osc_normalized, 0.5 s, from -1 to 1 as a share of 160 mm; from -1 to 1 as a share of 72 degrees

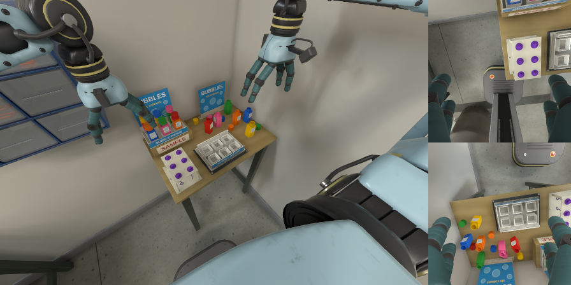R 399 -351 361, 0 0 -100, 0 100 0, 112, tips 19 -66 131, 19 66 131, -19 66 131, -19 -66 131. L 478 44 316, 0 0 -100, 0 -100 0, 112, tips 19 66 131, 19 -66 131, -19 -66 131, -19 66 131. Base. Camera 123 -37 575, 58 -30 -76, -46 -89 0

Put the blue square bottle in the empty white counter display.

[-0.005, 0.003, 0.003, 0.000, 0.000, 0.000, -1.00, 0.000, 0.000, 0.000, 0.000, 0.000, 0.000, 0.000, 0.000, 0.000, 0.000, 0.000, 0.000, -0.002, 0.005, 0.002, 0.000, 0.000, 0.000, -1.00, 0.000, 0.000, 0.000, 0.000, 0.000, 0.000, 0.000, 0.000, 0.000, 0.000, 0.000, 0.000, 0.012, -0.045, 0.035]
